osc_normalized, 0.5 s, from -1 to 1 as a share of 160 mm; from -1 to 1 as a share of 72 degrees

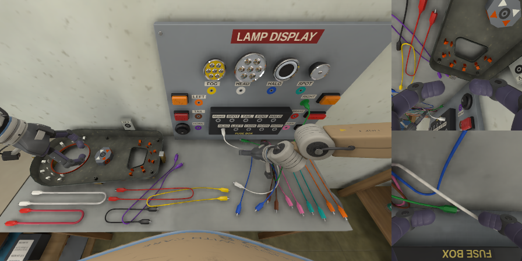R 434 -240 911, 57 7 -82, -7 100 4, 47, tips 0 -32 130, 0 32 131. L 331 343 1075, 22 -38 -90, 87 50 0, 26, tips 0 22 130, 0 -21 131. Base. Head 0 50. Camera 92 1 1469, 64 0 -77, 0 -100 0

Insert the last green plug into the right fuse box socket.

[0.347, -0.031, -0.152, -0.016, -0.064, -0.009, 0.25, 0.000, 0.000, 0.000, 0.000, 0.000, 0.000, 0.001, 0.002, -0.001, 0.000, 0.000, 0.000, 0.59, 0.000, 0.000, 0.000, 0.000, 0.000, 0.000, 0.000, 0.000, 0.000, 0.000, 0.000]
